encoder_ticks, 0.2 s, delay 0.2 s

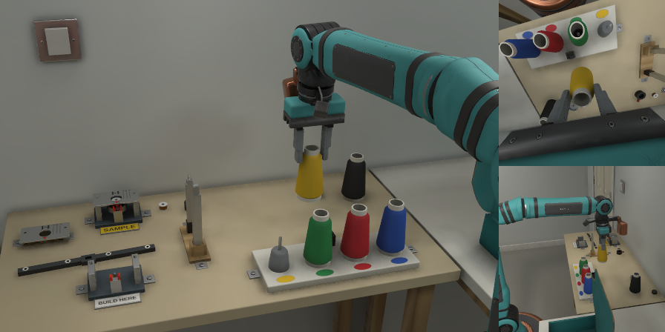R joints 10 -1 97 0 84 8, 635 -104 201, 0 -1 -100, 31 95 -1, 44. Camera -184 581 734, 74 -48 -47, -54 -84 1
2164,2032,3152,2045,3006,2137,44

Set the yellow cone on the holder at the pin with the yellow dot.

2052,1966,3213,2048,3012,2248,38
